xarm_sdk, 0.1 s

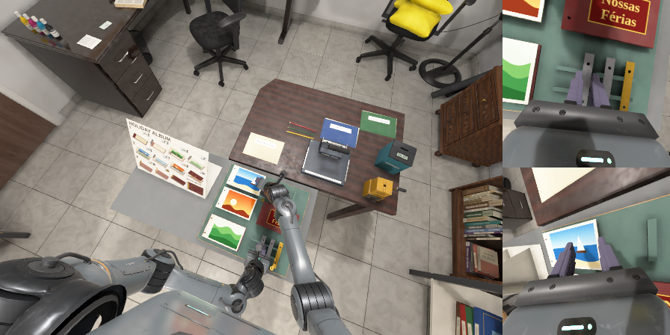R 488 67 69, 37 40 -84, -2 -90 -43, 44. L 202 -31 37, 56 -1 -83, -1 -100 0, 17. Base. Camera 212 20 979, 34 13 -93, 35 -94 0
right.set_servo_cartesian([488.0, 67.0, 69.0, -152.6, -19.1, -11.0])
right.set_gripper_position(396)
left.set_servo_cartesian([202.4, -30.9, 37.1, -179.9, -34.1, -0.8])
left.set_gripper_position(153)
base.move(0.0, 0.0, 0.0)

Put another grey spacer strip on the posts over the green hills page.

right.set_servo_cartesian([488.0, 67.1, 69.1, -152.6, -19.1, -11.0])
left.set_servo_cartesian([202.8, -25.2, 54.8, -179.9, -34.1, -0.9])
left.set_gripper_position(0)
base.move(0.0, 0.1, 0.0)
